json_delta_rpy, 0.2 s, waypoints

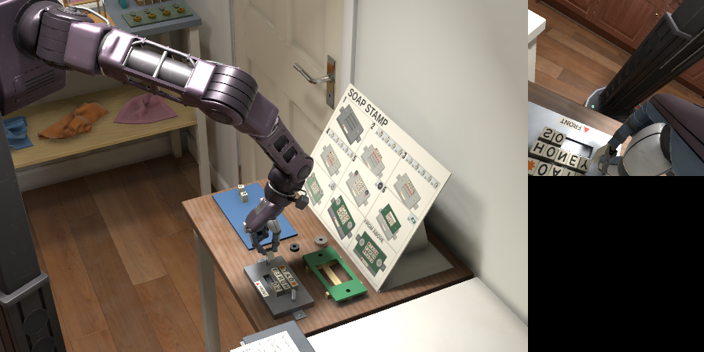R 279 -449 85, 9 -20 -97, -75 63 -20, 3, tips 13 29 105, 13 51 105, 5 38 52, -8 35 47, -18 35 43. Base. Camera -658 -1270 1140, 61 54 -57, 65 -76 -3

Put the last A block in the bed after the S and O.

{"arm": {"position": {"x": -22.8, "y": -19.5, "z": -20.0}, "rotation": {"roll": -3.0, "pitch": 2.7, "yaw": 12.4}, "grip": 0.00, "thumb": {"thumb_x": 1.6, "thumb_y": 12.1, "thumb_z": -4.0}, "index": {"index_x": 1.8, "index_y": -11.4, "index_z": -4.3}, "middle": {"middle_x": 0.0, "middle_y": 0.0, "middle_z": -0.1}, "ring": {"ring_x": -0.1, "ring_y": -0.6, "ring_z": 0.5}, "little": {"little_x": 0.5, "little_y": -0.7, "little_z": 0.4}}, "base": {"forward": 0.0, "left": 0.1, "turn_left": 0.0}}
